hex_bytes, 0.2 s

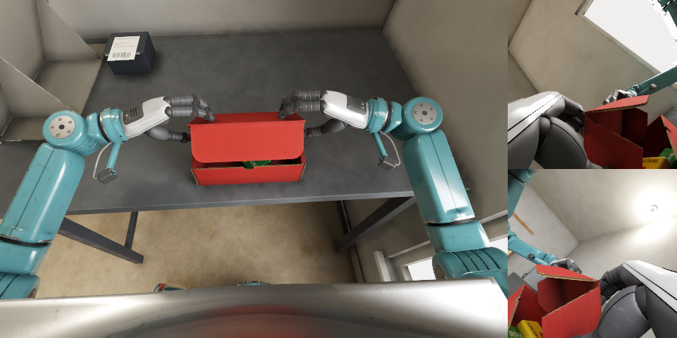R 82 382 333, -78 61 15, -60 -79 10, 55, tips 15 12 125, 21 83 125, 4 81 125. L -111 382 323, 76 61 24, -59 79 -15, 53, tips 15 -13 124, 21 -83 126, 4 -79 126. Base. Camera 1369, 0 86 50, 100 0 0

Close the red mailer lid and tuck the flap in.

81B8047A19508508A566B8007F480180081B80080080080080B8037D274780382069B7FF8288008007D58008007EA800800800800
